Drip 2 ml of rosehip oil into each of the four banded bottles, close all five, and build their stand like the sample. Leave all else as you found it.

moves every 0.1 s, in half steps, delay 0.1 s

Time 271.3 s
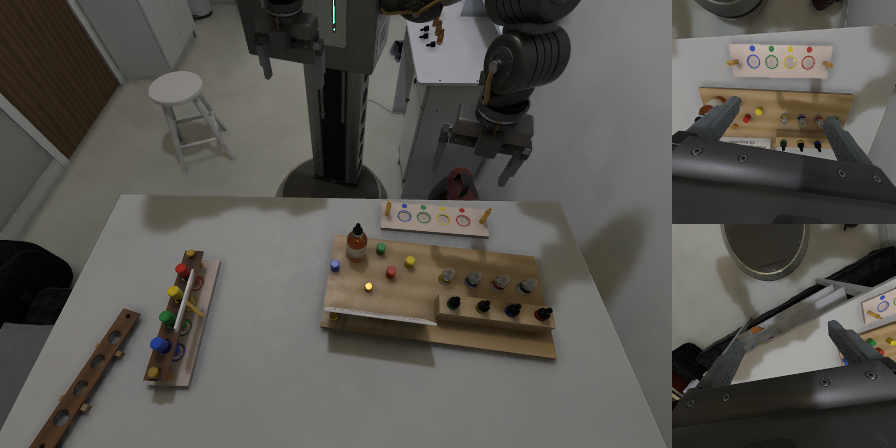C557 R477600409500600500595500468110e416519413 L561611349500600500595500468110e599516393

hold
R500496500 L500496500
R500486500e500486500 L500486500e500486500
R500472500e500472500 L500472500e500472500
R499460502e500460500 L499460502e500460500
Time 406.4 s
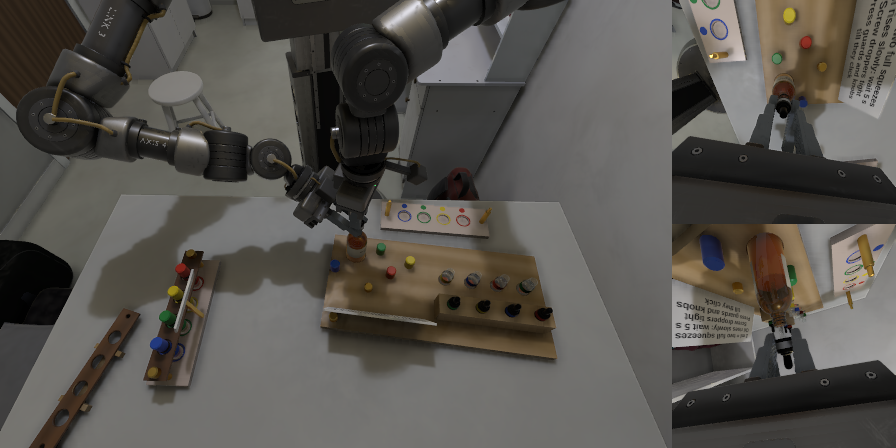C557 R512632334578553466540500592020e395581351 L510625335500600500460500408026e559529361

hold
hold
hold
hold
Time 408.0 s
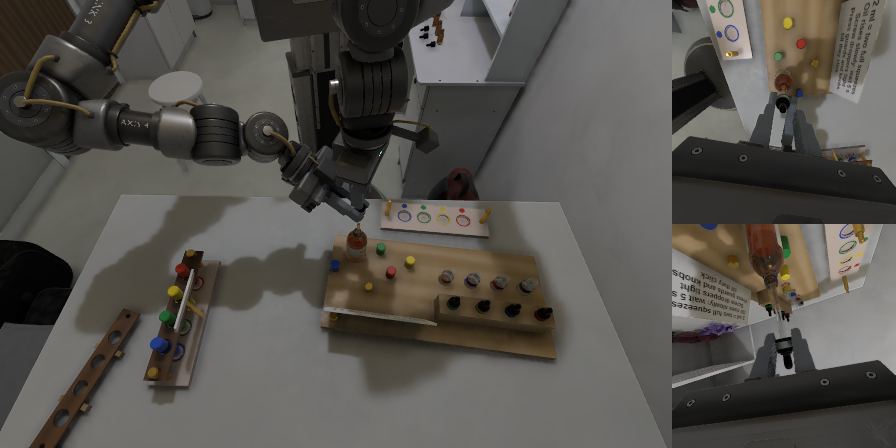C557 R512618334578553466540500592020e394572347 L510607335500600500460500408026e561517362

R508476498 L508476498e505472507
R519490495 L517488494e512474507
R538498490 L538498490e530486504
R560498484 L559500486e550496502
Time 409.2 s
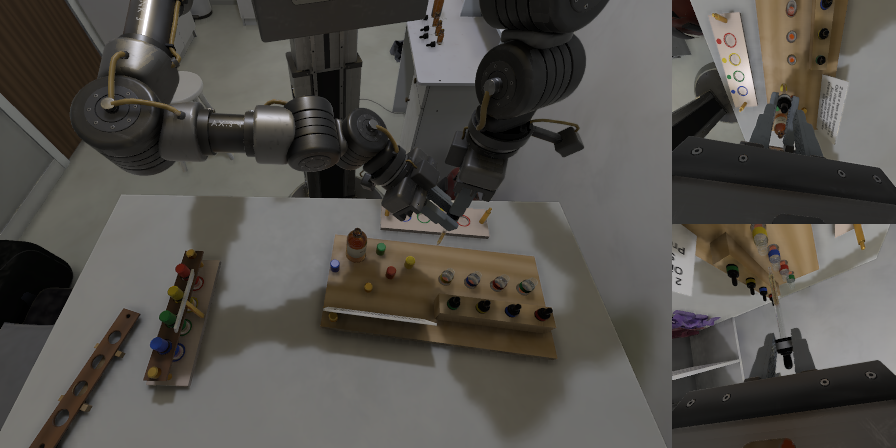C557 R553611324578553467539500592020e436568333 L551601325500600500460500408026e590509368

R608500473e606494509 L608500473
R608498473e609492515 L608500473
R607498472e610490523 L608500473
R604500473e607490530 L606502474
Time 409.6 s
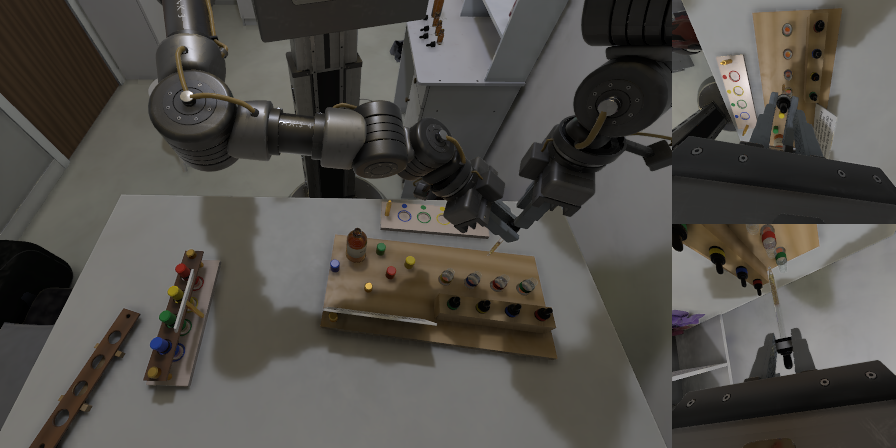C557 R577611318578553467539500592020e459567335 L575601319500600500460500408026e600509371

R592510477e599496537 L593510476
R574522481e583504540 L576522482e517530498
R550536485e564514537 L552538486e513544494
R528548491e544522532 L530552492
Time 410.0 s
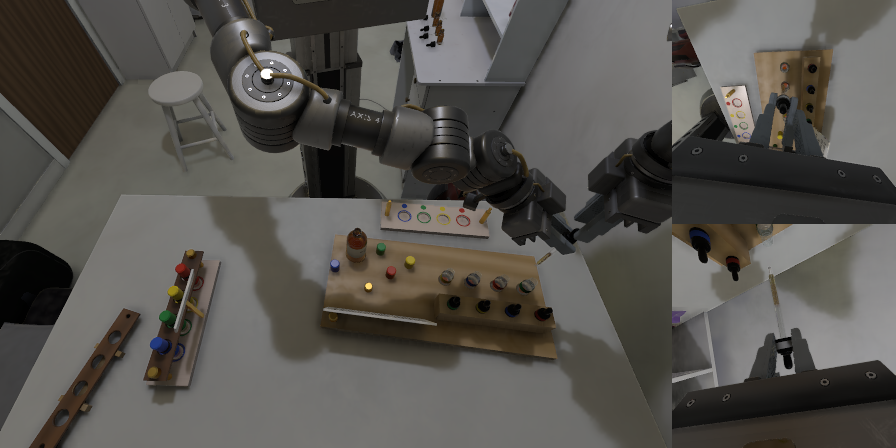C557 R597614313578553467539500592020e480565343 L595603314500600500460500408026e605513372

R512556495e528528528 L514564496
R501556498 L503566499e502554492
R498546499 L497558501e500550493
R500530500 L500544500e500534496
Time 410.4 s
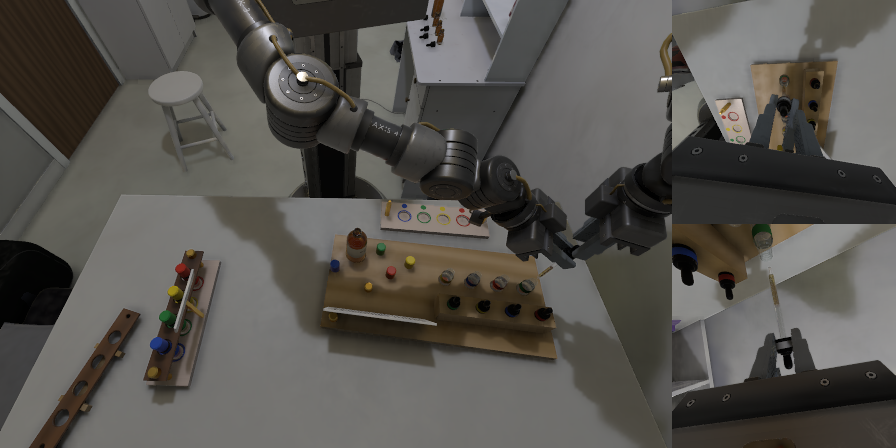C557 R601625312578553466540500592020e487571349 L599616313500600500460500408026e606524371

R500516500 L498526499e499520497
hold
R497502501
L500498500
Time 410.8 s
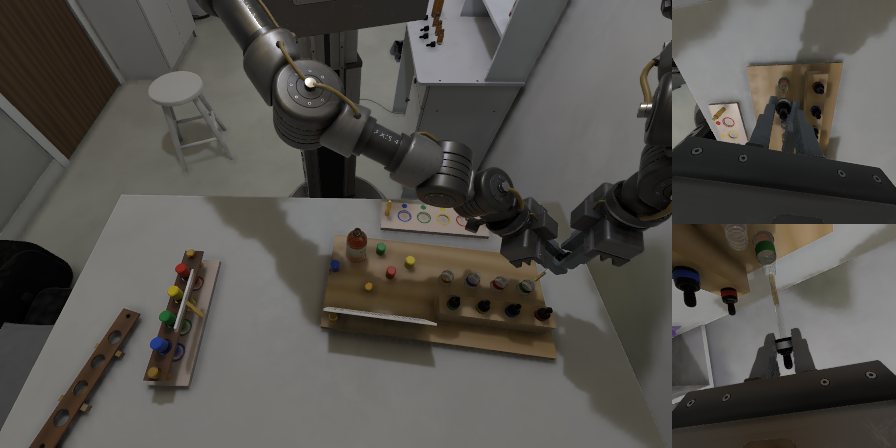C557 R601629312578553467540500592020e489573351 L599622313500600500460500408026e606529370

hold
hold
L499500502500500500474
hold
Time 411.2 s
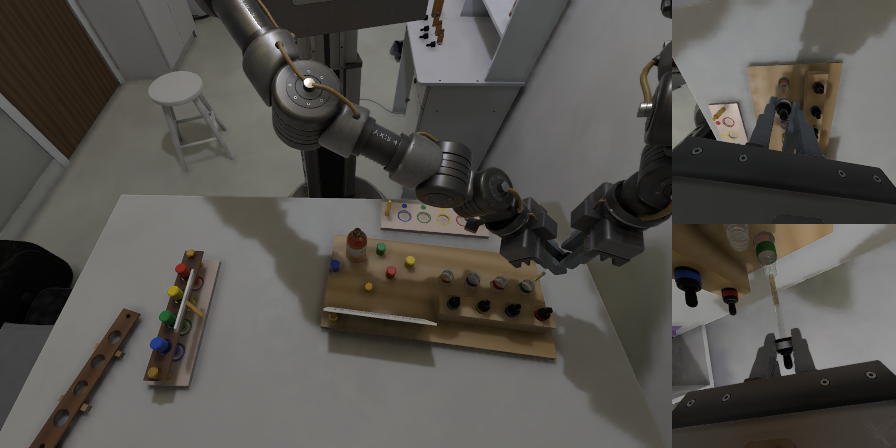C557 R601629312578553466540500592020e488573351 L599622312500600500460500408026e606529370

hold
hold
hold
hold
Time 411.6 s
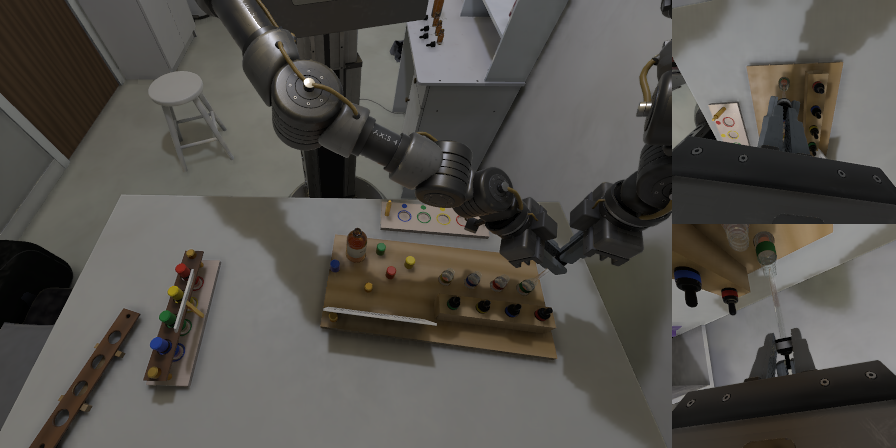C557 R601629312578553467539500592020e488573351 L599622313500600500460500408005e606529370

hold
hold
R500498500500502500500
hold
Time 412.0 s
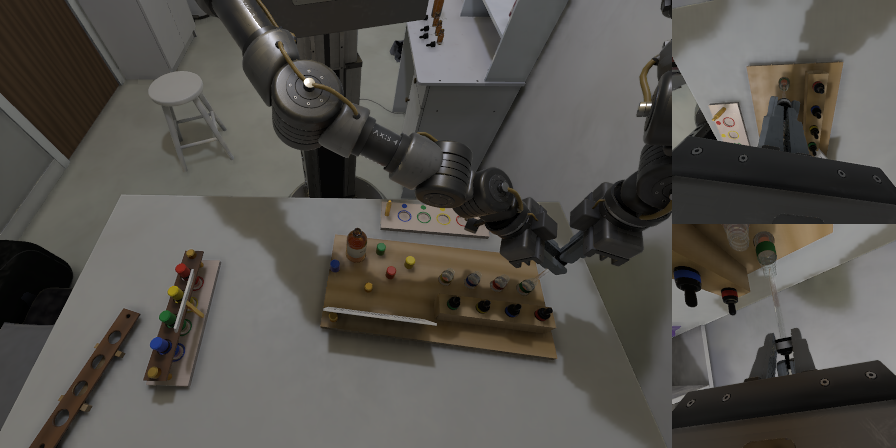C557 R601629312578553467539500592020e488573351 L599622313500600500460500408004e606529370

R500500500
hold
hold
L500500500
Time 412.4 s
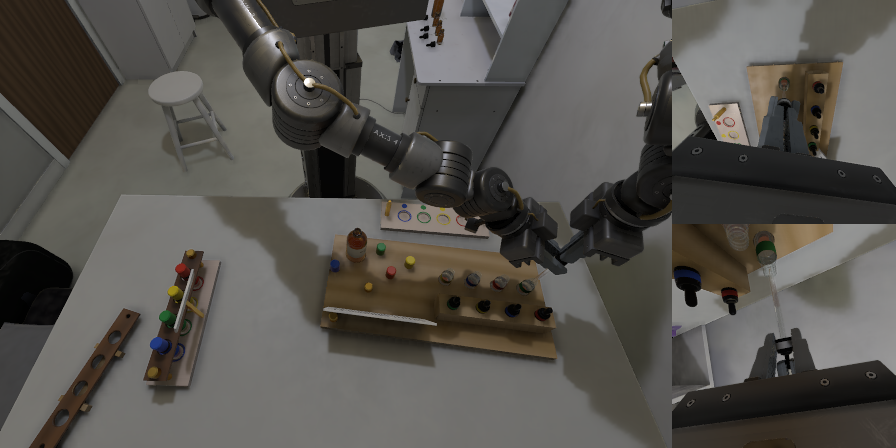C557 R601629312578553466540500592020e488573351 L599622313500600500460500408004e606529370

L500500500500498500514
hold
hold
hold
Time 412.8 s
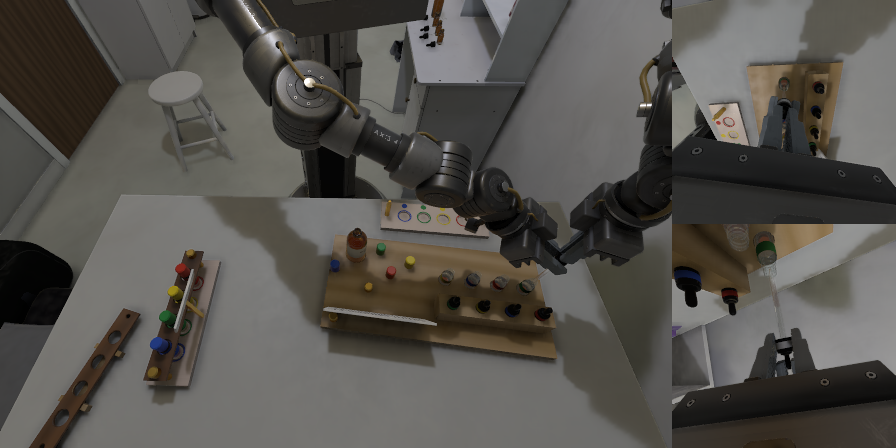C557 R601629312578553466540500592020e488573351 L599622313500600500460500408014e606529370

R499498502 L500498500
R499492502 L500486500
R500484500 L500470500
R500472500 L497456501500496500500
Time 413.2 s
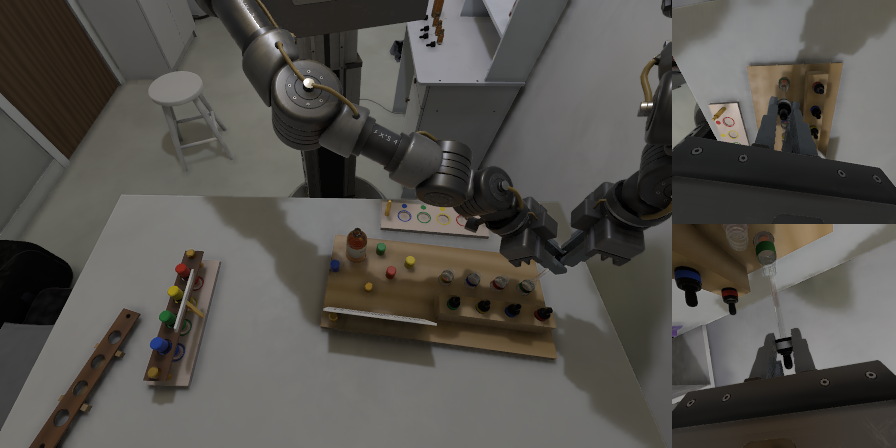C557 R601629312578553466540500592020e488573350 L599621313500600500461500408018e606528370

R497460501 L496448502500490500500
R486446504 L486440504500480500500
R470442508 L471440506500472500500
R446448513e433478456 L446448513500468500500
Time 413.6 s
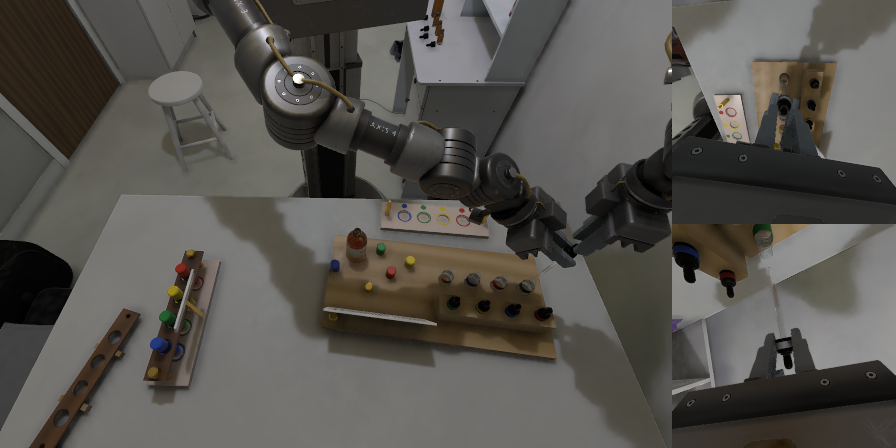C557 R600621312578553466540500592020e485569347 L598611313500600500468500405018e607522371

R427458518e415482455 L426458519500466500500e490466501
R408474523e401494458 L407474524502466501500e480470498
R397488525e393502465 L396486527502468501500e470476492
R392496527e388506474 L389496528500466500500e463484488
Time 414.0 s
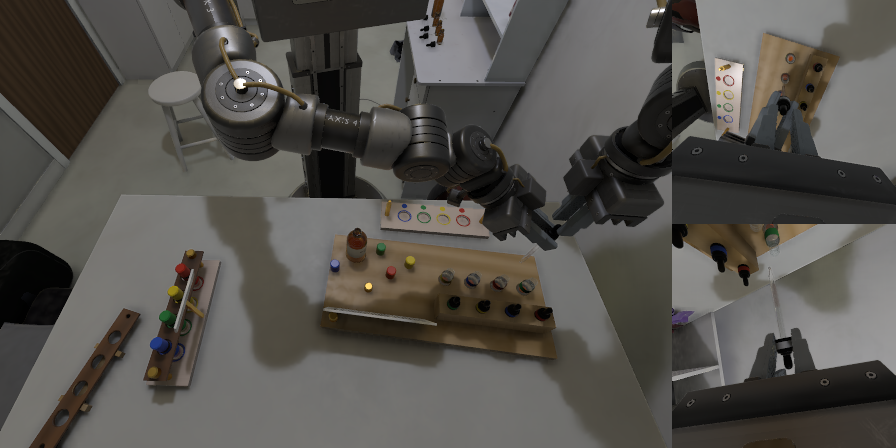C557 R585612316578553466540500592020e468566337 L584602317500600500492500400018e605515372

R393500528e392506483 L392498527500466500500e460494486
R391504529e390506489 L391500529502464501500e452494483
R392504530e393504497 L393500528502464501500e444490485
R392502530e391504503 L393500528500466500500e440496483
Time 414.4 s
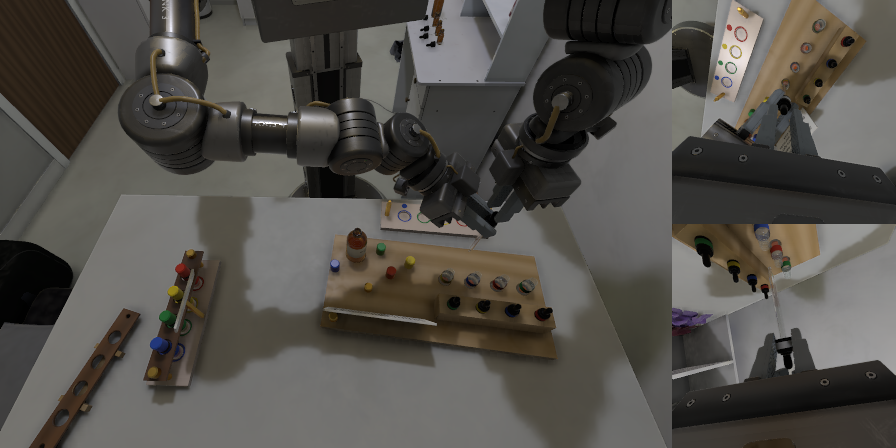C557 R562611321578553466540500592020e444567333 L560601322500600500517500402018e596513369

R391502529e393502509 L391500529500466500500e437496484
R391502529e390502517 L391500529502466501500e429494486
R392502527e389500523 L391498529502466501500e426498487
R393502528e392498530 L394498526500466500500e428506488
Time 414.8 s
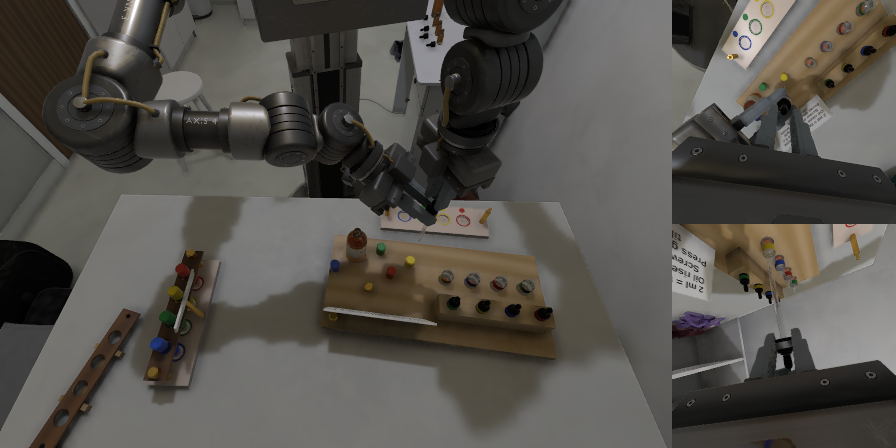C557 R539611327578553466540500592020e421568335 L537601328500600500542500409018e581511365

R399504526e396498534 L401500526499466502500e429510491
R417502523 L417500523499464502500e432498497
R439502517 L437500516500464500500e446494501
R462502510 L462500510500466500500e465500500
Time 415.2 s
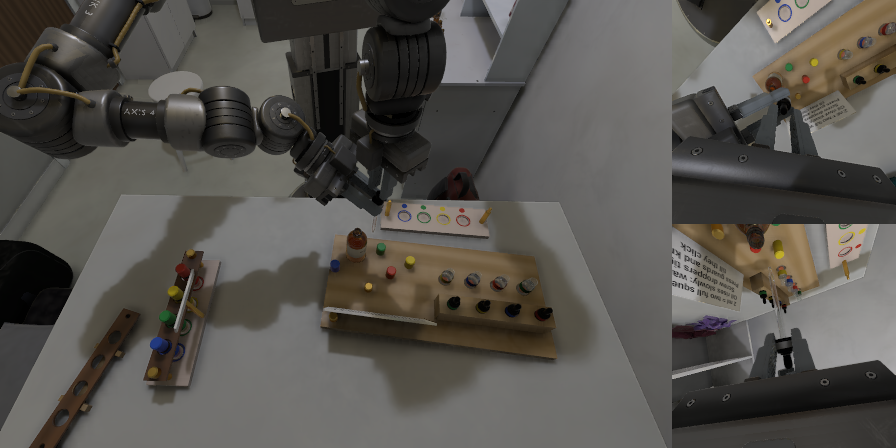C557 R518611333578553466540500592020e400567342 L516601334500600500563500423018e566512364

R482502503 L481502505502468501500
R495510501 L495510501501466503500
R500522500 L500522500499466502500
R500542500 L503540499500468500500
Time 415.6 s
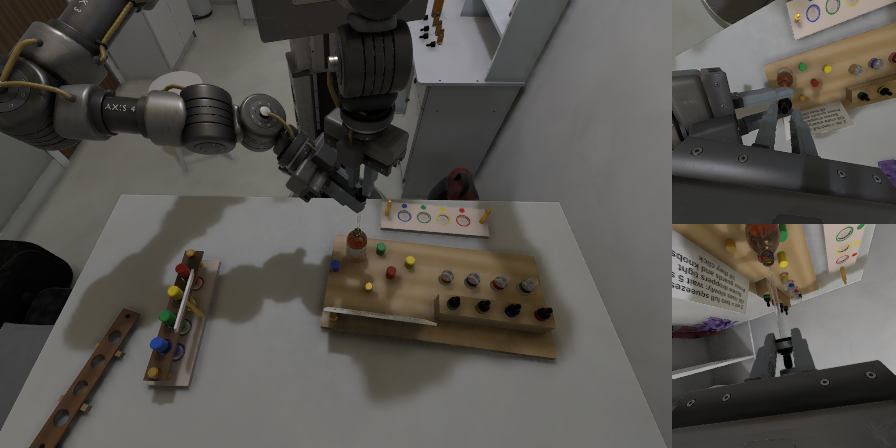C557 R512612334578553466540500592020e394567345 L510602335500600500581500441018e561513363

R500556500 L500554500500474500500
R500568500 L497568501500482500500
R500572500 L500572500500490500500
R500560500e504534516 L503560499
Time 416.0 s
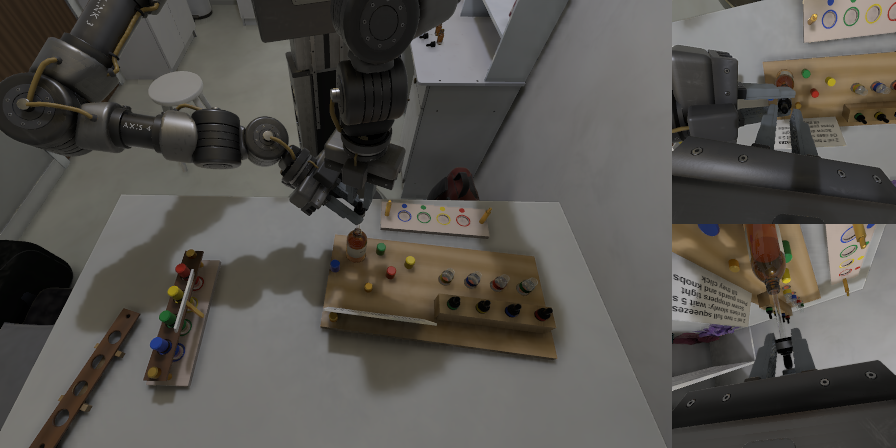C557 R512624334578553466540500592020e394576349 L510613335500600500591500458018e561523361

R502546501 L502546501500498500500
R501532503 L501536503
R499524502 L499530502
R500516500 L500526500
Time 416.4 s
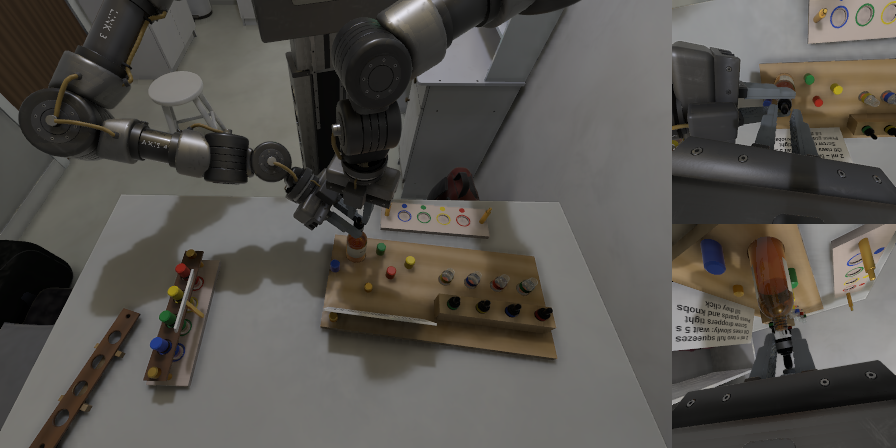C557 R512634334578553466540500592020e395582352 L510624335500600501592500461018e560531361

R500512500 L500520500
L500512500
L500504500
hold
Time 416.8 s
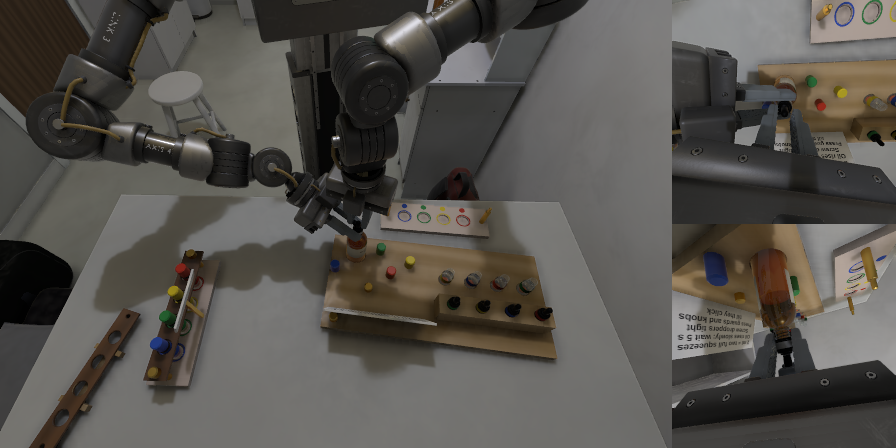C557 R512637334578553466540500592020e395584353 L510629335500600501592500460018e559534360

L500500500500500500482
hold
hold
L500498500
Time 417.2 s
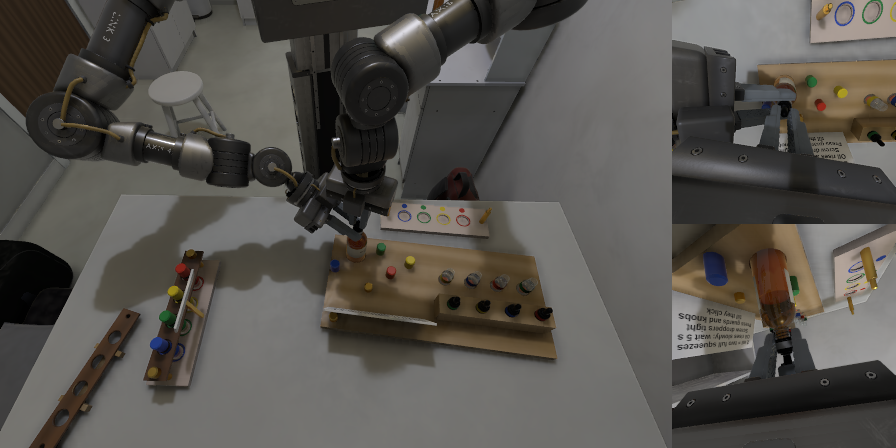C557 R512637334578553466540500592020e395584353 L510629335500600501592500460006e559534360

hold
hold
hold
hold
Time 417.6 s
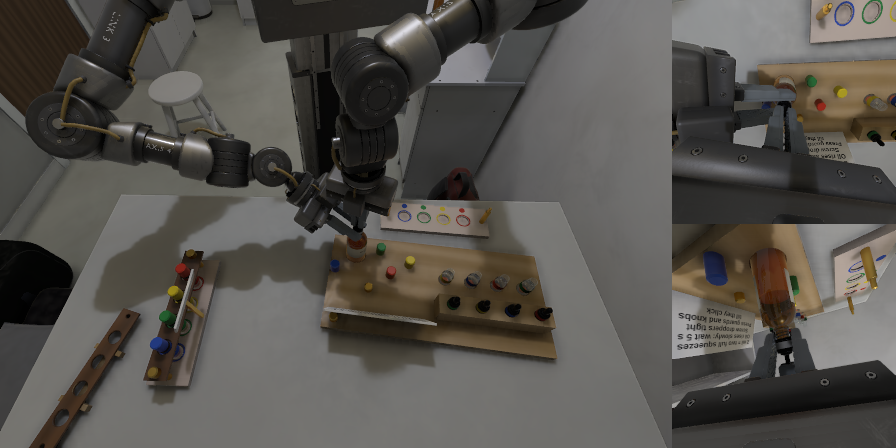C557 R512637334578553466540500592020e395584353 L510629335500600500592500460004e559534360

R502502501
hold
hold
hold
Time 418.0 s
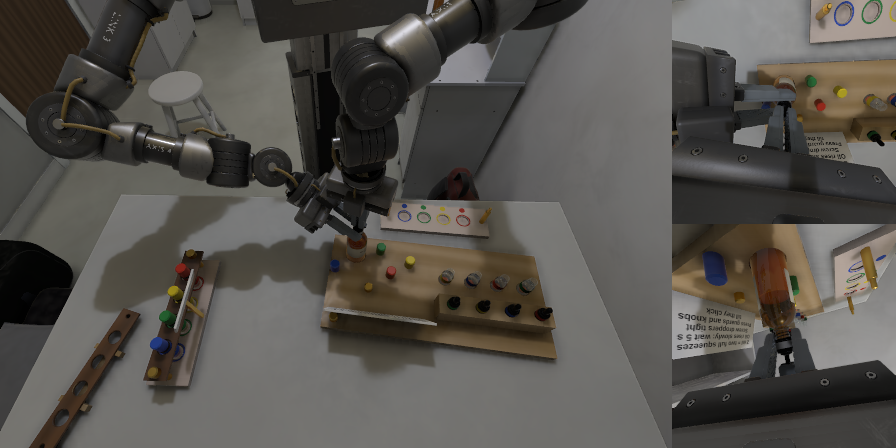C557 R512637334578553466540500592020e395584353 L510629335500600500592500460004e559534360

R502502501500500500536
hold
hold
hold
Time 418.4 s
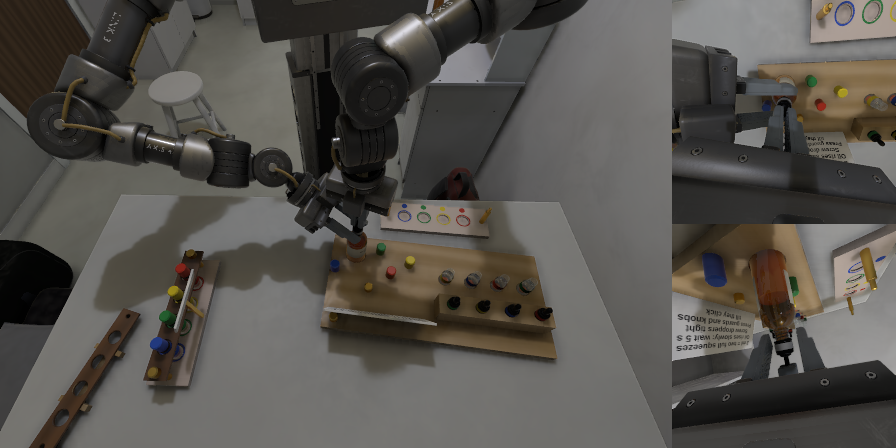C557 R512637334578553466540500592040e395584353 L510629335500600500592500460004e559534360

hold
hold
R500502500
R500508500
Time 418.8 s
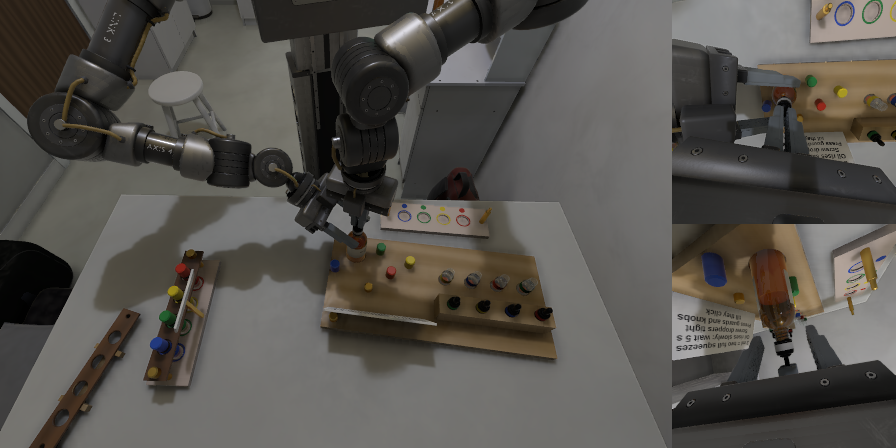C557 R512637334578553466540500592056e396584353 L510629335500600500592500460004e559534360

R502520501
R503532499
R503540499
R504544498
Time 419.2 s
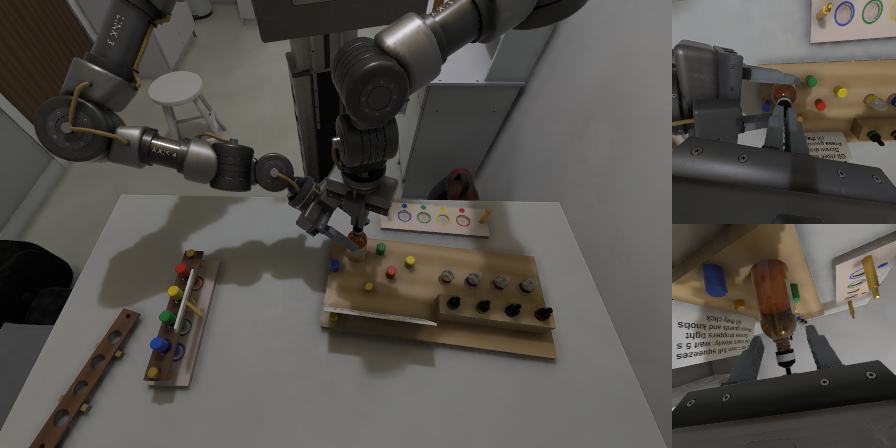C557 R513641334578553466540500592056e396586354 L510629335500600500592500460004e559534360

R503538499
R503526499e508508502
R500514500
R500506500
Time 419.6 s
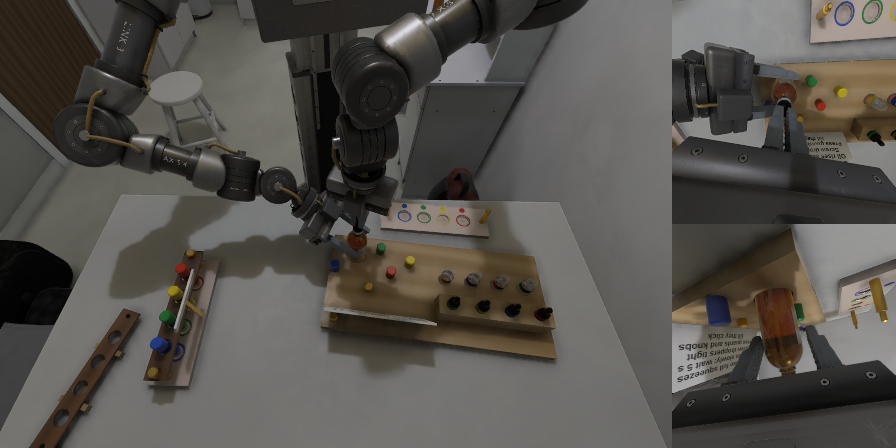C557 R513649334578553466540500592056e399590356 L510629335500600501592500460004e559534360

R499502502500500500460 L500502500500508500500
R500500500500500500460 L500502500500522500500
R500500500500500500460 L500504500498548499500
R502500501500500500460 L499506502498576499500
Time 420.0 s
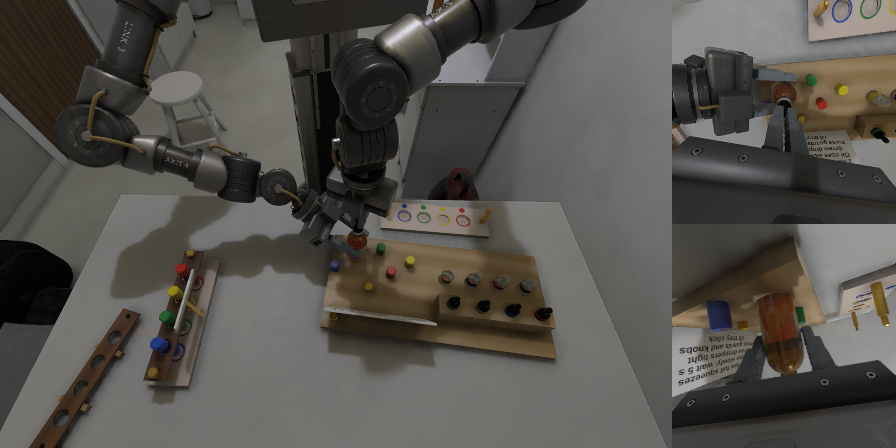C557 R513650334578553466540500592044e399590356 L510629335500600501589500454004e559534360

R502500501500500500490 L499506502499596502500
R502500501500500500490 L502504501500606500500
R502500501500500500490 L500502500500610500500
L500502500500610500500e497490501
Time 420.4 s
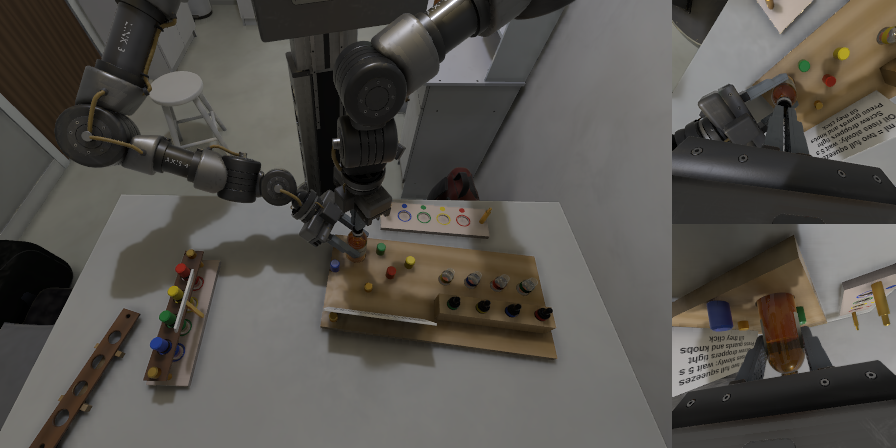C557 R513650334578553466540500592043e399591356 L510630335500600500542500409004e558531361

L500502500500610500500e500500500
L500502500500610500500e503504499
L500502500500608500500e505506499
L500502500500610500500
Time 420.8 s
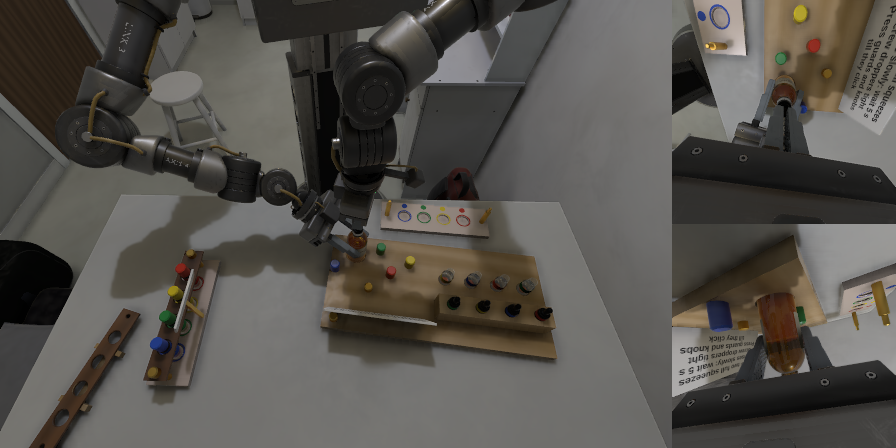C557 R513650334578553466540500592043e399591356 L510630335500600500463500407004e557529361

L499502497500610500500e496500500
L498502499499612502500e505506499
L498502499499612502500e503502499
L500502500499610502500e497500501
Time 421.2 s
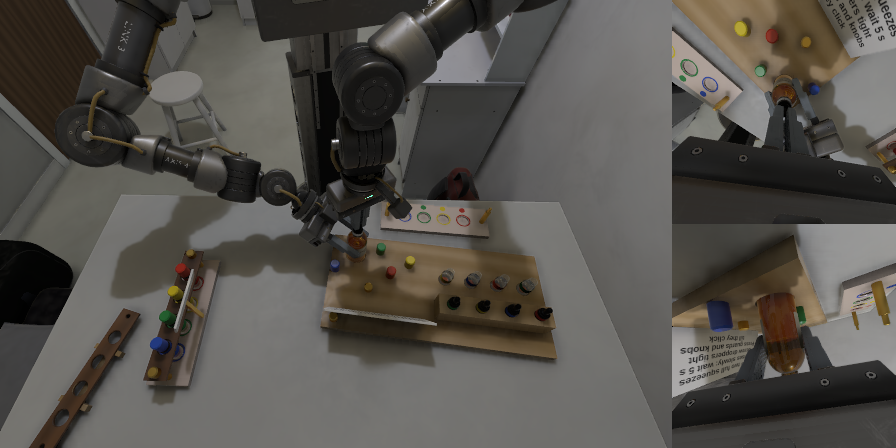C557 R513650334578553466540500591043e399591356 L510630335500600501407500464004e557529361

L498502499499610502500e503504499
L498502499499610502500e500500500
L498502499499610502500e500498500
R500500500 L498502499499610502500e503504499
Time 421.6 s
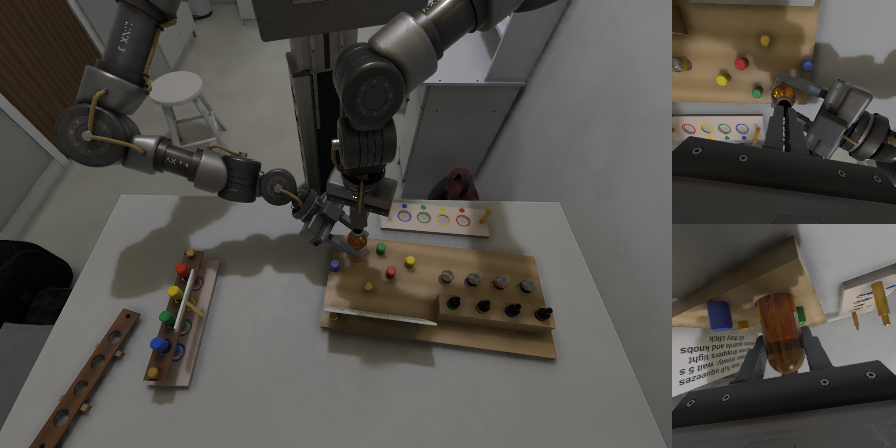C557 R513650334578553466540500592043e399591356 L510630335500600501410500543004e556529361

R502500501 L498502499499610502500e505506499
R500500500 L498502499499610502500e503502499
L498502499499610502500e504502500
R502500501 L498502499499610502500e507504500
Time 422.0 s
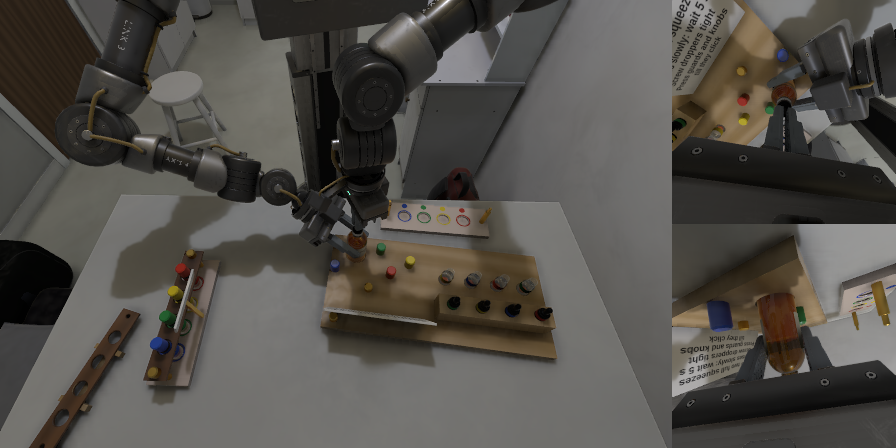C557 R513650334578553466540500592043e399590356 L510631335500600500470500595004e556529361

L498502499499608502500e503500499
L498502499499608502500e503500499
L500502500499604502500
L500502500500592500500e495490501
